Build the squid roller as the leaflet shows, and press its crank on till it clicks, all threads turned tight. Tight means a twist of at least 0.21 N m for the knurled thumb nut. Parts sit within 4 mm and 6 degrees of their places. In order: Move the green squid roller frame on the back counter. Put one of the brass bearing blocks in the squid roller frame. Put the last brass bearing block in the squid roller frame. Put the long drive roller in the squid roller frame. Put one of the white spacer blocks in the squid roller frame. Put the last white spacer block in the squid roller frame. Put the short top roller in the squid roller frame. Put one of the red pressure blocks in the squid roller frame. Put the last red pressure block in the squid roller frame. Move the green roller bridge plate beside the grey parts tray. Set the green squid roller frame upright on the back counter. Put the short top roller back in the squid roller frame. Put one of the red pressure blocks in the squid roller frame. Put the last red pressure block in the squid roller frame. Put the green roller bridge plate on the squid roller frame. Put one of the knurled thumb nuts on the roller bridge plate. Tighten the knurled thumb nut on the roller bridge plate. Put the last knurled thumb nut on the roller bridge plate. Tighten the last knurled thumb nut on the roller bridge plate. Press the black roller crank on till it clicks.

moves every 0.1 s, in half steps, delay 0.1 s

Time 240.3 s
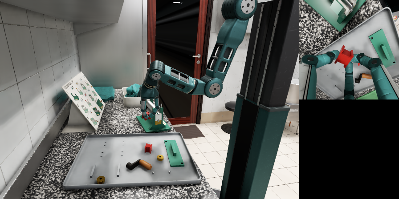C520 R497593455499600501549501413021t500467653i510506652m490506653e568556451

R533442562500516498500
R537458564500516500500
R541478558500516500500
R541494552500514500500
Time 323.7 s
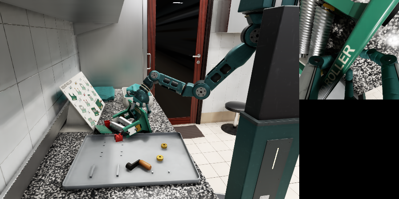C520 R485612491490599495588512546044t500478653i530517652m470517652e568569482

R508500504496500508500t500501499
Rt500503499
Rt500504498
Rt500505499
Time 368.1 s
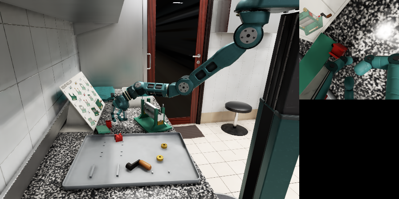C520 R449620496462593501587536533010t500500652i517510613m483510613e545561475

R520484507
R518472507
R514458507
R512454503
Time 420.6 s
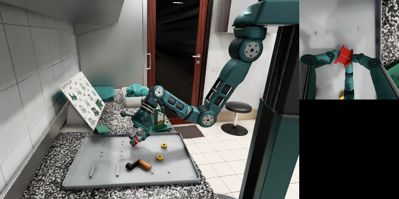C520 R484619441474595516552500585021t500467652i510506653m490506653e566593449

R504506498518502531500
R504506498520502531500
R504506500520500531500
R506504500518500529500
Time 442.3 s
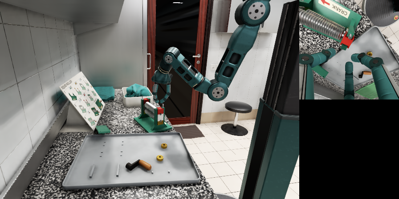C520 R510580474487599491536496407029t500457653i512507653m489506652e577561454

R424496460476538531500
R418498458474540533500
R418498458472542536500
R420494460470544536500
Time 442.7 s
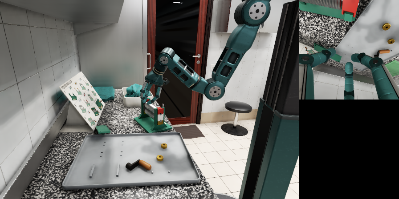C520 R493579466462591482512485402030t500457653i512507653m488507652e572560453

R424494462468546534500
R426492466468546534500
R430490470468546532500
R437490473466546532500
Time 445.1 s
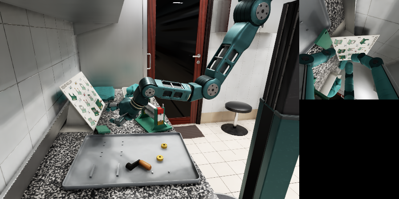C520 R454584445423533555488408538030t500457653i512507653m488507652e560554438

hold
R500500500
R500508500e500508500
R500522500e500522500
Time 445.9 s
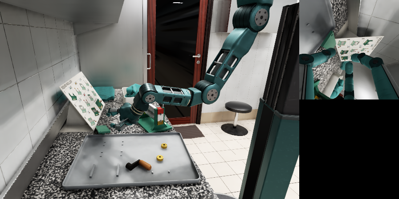C520 R455592445423533555488408538030t500457653i512507653m488507652e560560438

R500542500e500540500
R500540500e500542500
R500540500e500542500
R500540500e500542500
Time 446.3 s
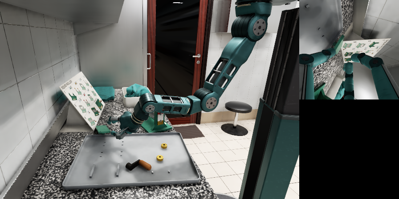C520 R455601445423533555488408538030t500457653i512507653m488507652e560569438

R500540500e500542500
R500532500e500542500
R500520500e500532500
hold
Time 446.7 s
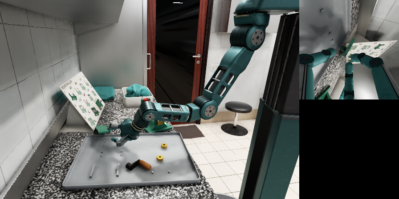C520 R455610445423533555488408538030t500457653i512507653m488507652e560578438

hold
hold
hold
hold
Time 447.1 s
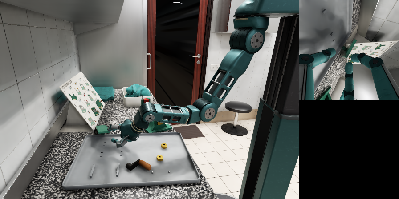C520 R455610445423533555488408538030t500457653i512507653m488507652e560580438

R500500500t500511500i498499500m501499500
hold
hold
hold
hold
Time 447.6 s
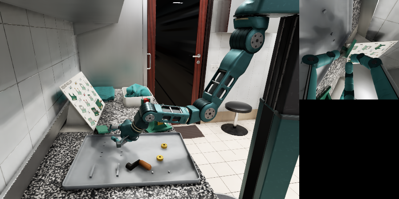C520 R455610445423533555488408538021t500468653i510506653m489506652e560580438

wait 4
R489502511
R477504521500498500500
R471504524
R473506521
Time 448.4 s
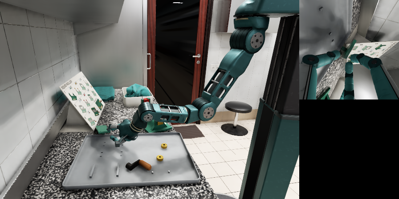C520 R452611448423533555488408538021t500468653i510506653m489506652e558579439

R475506519
R475506519
R477508517
R479508515
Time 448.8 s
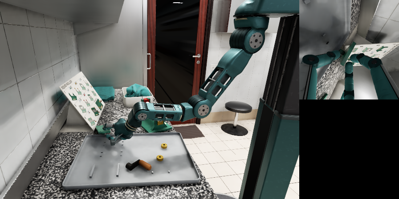C520 R446612452423533554488408538021t500468653i510506653m489506652e554576440

R483508513
R487508511
R494506504
R498502500
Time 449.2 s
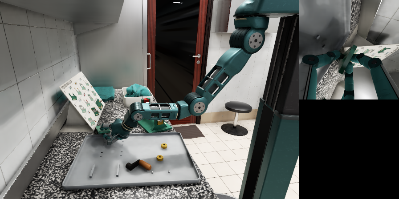C520 R442614455423533554488408538021t500468653i510506653m489506652e550574441

hold
hold
hold
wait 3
Rt500518500
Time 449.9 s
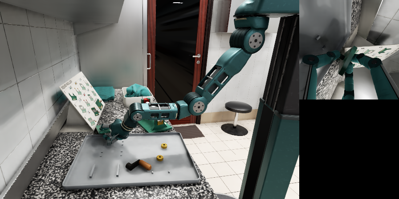C520 R442614455423533554488408538021t500468653i510506653m489506652e550574441

Rt500516501
Rt500518500
Rt500509499
Rt500512497
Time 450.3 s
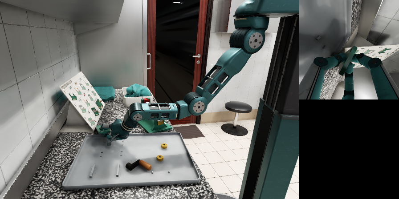C520 R442614455423533554488408538010t500484654i510506653m489506652e550574441

Rt500516494
Rt500519492i500500499m501499500
Rt500521490m502499500
Rt500522487i498499498m504498500
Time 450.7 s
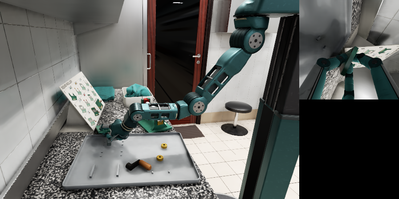C520 R442614455423533554488408538010t500487654i512507653m488507653e550574441

Rt500523485i497498498m505497499
Rt500524482i495497498m506496498
hold
R500496502498500500500
R502486504490500499500
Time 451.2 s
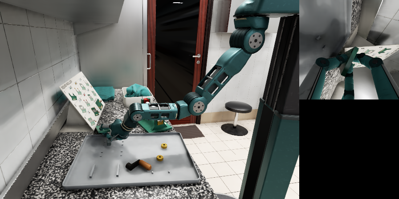C520 R442614455423533555488408538009t500488653i511507652m488507654e549574441

R504474508484502497500
R505462512480504497500
R505456516476504495500
R503454518472504493500
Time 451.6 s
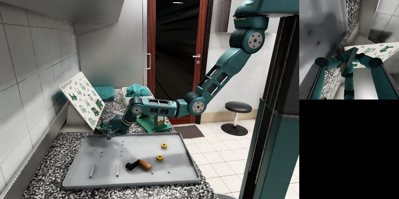C520 R443610457424540552486413547009t500488652i511506652m488507654e550574443

R501454522470504492500
R497456528468506492500
R498460532467506490500
R498462534467506490500
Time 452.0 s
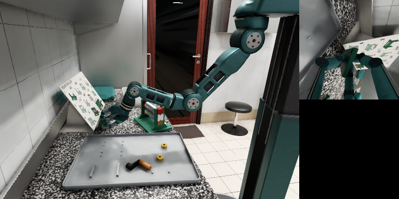C520 R443601461429555544483426565009t500488652i511506652m488507654e546571449

R496466538465506490500
R498470540465506490500
R498472544467508490500
R500476546467510490500
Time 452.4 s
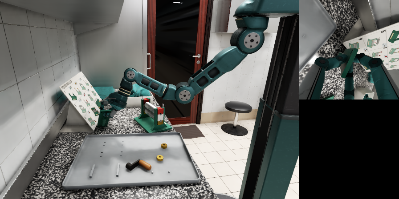C520 R442594469435569531481446582009t500488652i511506652m488507654e539565458

R501478550468512492500
R503482552468514494500
R505486554470516494500t500503501i499500500m502499498
R507488554472516495500t500504501m503498496
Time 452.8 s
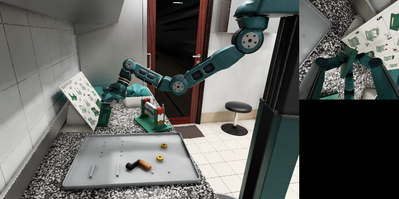C520 R442590477440578519485465592009t500488652i511506652m488507654e535558468

R509490552474516495500t500506501i498499500
R509492552476518497500t500511498m505497495
R507490552476518499500t500514495i497498500m506496495
R511488552478516499500t500516491i496498499m508496496
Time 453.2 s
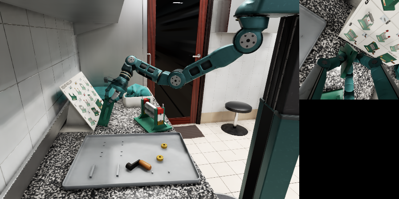C520 R444587489445583508497488599010t500486656i511507653m488507652e535553477

R512486547482516501500
R508486530490510503500
R505488510
hold
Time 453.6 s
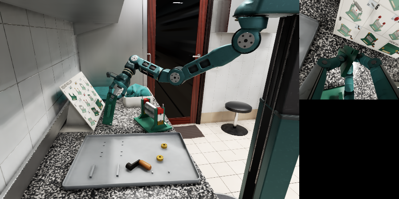C520 R446586499446584503507502600009t500487655i512507654m489506651e536551484

R502492496500500500500
hold
R500494500
R502494500500500502500
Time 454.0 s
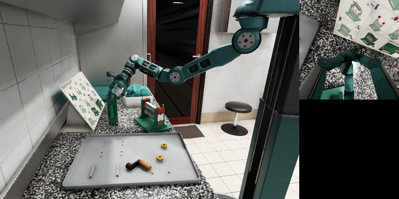C520 R446585499446584503507502600009t500487655i512507654m489506651e536551484

R502494500
hold
hold
R502492498
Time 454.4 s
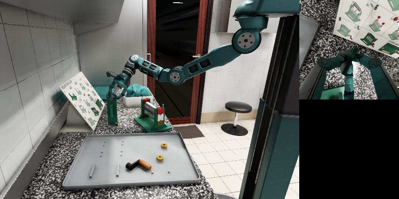C520 R446585499445584503507502600010t500487655i512507654m489506652e536551484

hold
hold
hold
R504488506498504500500
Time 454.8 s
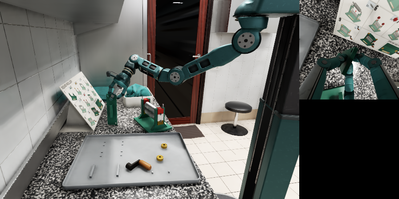C520 R446585499445584503507502600010t500487655i512507654m489506652e536551484

R505484512498506498500
R505484522496510498500
R508490530494516498500
R508492536496522498500
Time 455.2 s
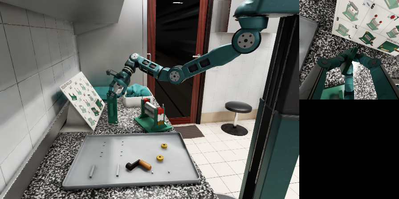C520 R447583501447585504512503599010t500487655i512507654m489506652e536549485

R510492538498528498500
R510494540498532500500
R510494542500534502500
R512494541500536502500
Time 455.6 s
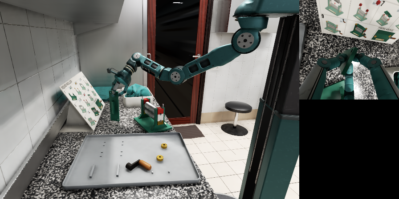C520 R448583510449585512531506595010t500487655i512507654m489506652e538551487

R512492541500536500500
R512494541500536500500
R512494541502536502500
R514494541502534502500
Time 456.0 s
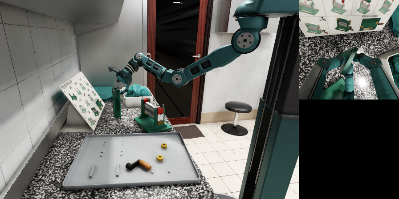C520 R450583518454586523553506585010t500487655i512507654m489506652e540554487

R518492541500532502500
R524494541500530500500
R528494541502530500500
R532492542502528502500
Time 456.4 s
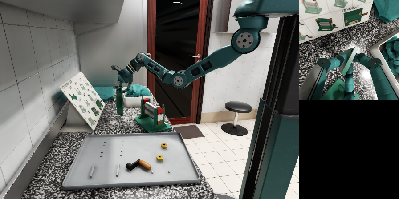C520 R454583529462585535574506567010t500487655i512507654m489506652e542556487

R532494540500526502500
R532494540500526500500
R532494540502526500500
R532494538502526500500
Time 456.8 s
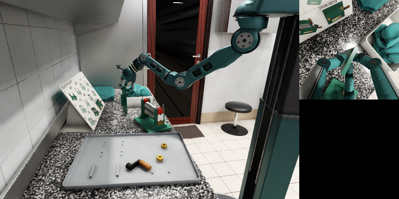C520 R461583538470585542586506550010t500487655i512507654m489507652e545558488

R536494534500526500500
R540494528500524502500
R543494522500520502500
R549496515500518502500
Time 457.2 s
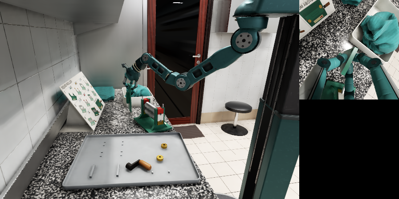C520 R468583546478585547594506533010t500487655i512507654m489507652e547560489

R551494511502518502500
R552496507502518500500
R550496507500518502500
R544496506500516502500
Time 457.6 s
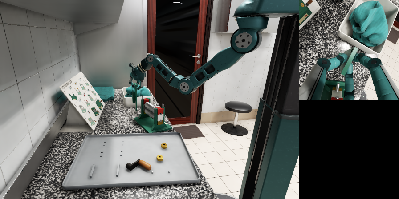C520 R479583550484585550598507520010t500487655i512507654m489507652e552565488

R540496504500512502500
R536498504500508504500
R532500502500506508500
R530500502501504510500
